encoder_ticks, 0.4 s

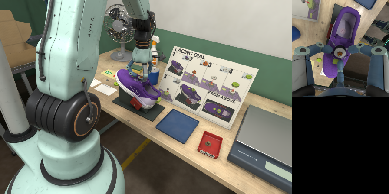R joints -14 14 115 -2 45 -158, 408 99 177, 0 -1 -100, -99 12 0, 44, tips 0 -31 132, 26 15 132, -26 15 132. Torso joints 306. Base. Camera -149 -314 572, 67 45 -59, 60 -80 6
1891,2210,3359,2022,2563,254,44,0,-31,132,26,15,132,-26,15,132,306,0,0,2048

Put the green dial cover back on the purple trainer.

1859,2193,3308,2020,2631,256,45,0,-31,133,26,15,132,-26,16,132,306,0,0,2048
